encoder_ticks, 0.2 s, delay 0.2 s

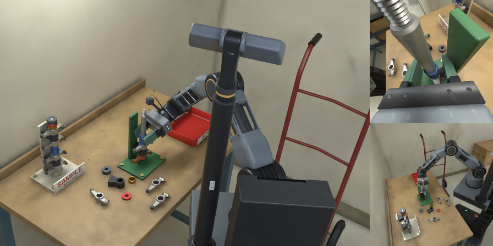R joints -31 46 92 65 80 43, 377 382 133, -62 67 -42, 74 68 -1, 46. Torso joints 538. Base. Camera -984 293 1202, 81 -4 -59, 2 -100 8
1699,2568,3093,2782,2953,2536,46,538,0,0,2048

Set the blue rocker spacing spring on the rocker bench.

1699,2568,3093,2782,2953,2535,6,538,0,0,2048
